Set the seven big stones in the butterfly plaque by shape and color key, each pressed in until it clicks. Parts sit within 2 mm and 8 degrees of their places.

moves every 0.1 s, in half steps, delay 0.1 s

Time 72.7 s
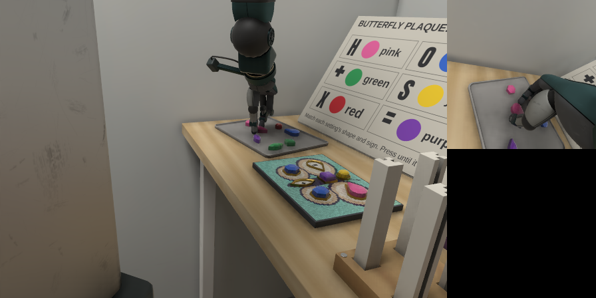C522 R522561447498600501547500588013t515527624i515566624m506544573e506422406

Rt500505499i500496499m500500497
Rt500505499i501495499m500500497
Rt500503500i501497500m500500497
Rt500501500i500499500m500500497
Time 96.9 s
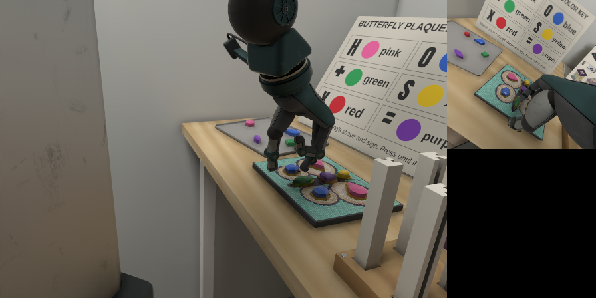C522 R526552374482598510594514532026t515518624i515576625m507544574e540416376

R496434496498494496500
R488418492497486492500
R479412487494476486500
R471418485490468481500
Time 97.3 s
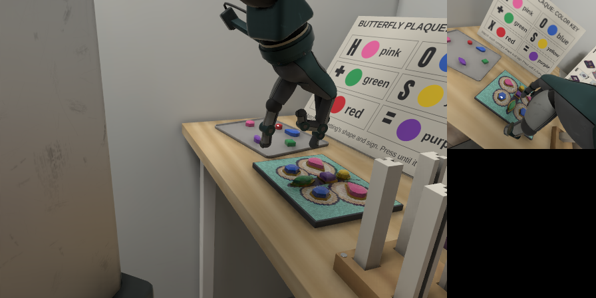C522 R525538373486599507592511538047t515504624i515589625m507544574e540402377

R469434483493470481500
R475450486495476482500
R482470490497486489500
R490484496498492493500
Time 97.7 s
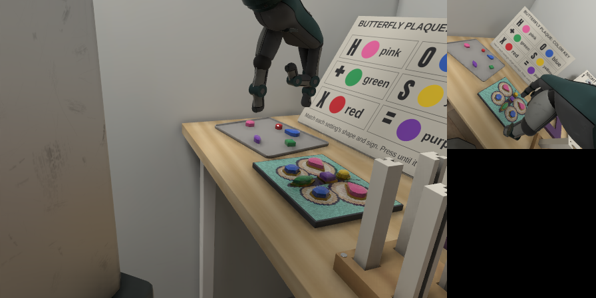C522 R520525370498600500584501554047t515504624i515589625m507544574e539398377

R496494499
hold
R499500499
hold
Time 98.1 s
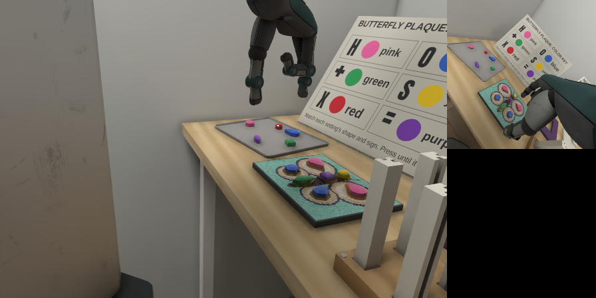C522 R519524369500600500583500556047t515504624i515589625m507544574e539398378

hold
hold
hold
hold
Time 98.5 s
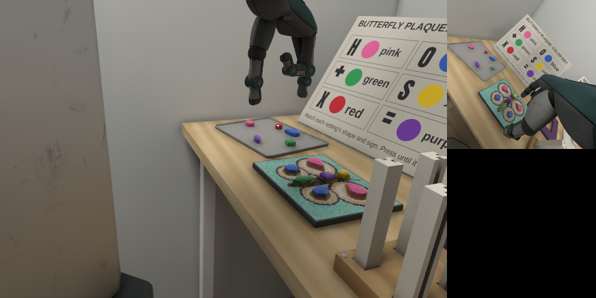C522 R519524369500600500583500556047t515504624i515589625m507544574e539398378

hold
hold
hold
hold
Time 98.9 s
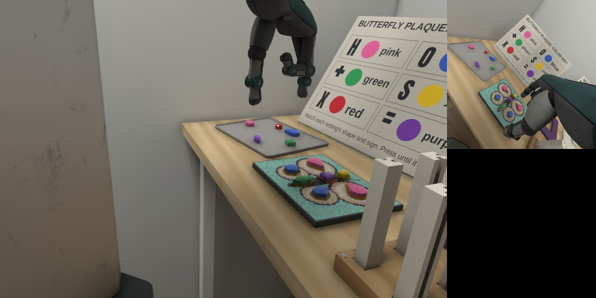C522 R519524369500600500583500556047t515504624i515589625m507544574e539398378

done
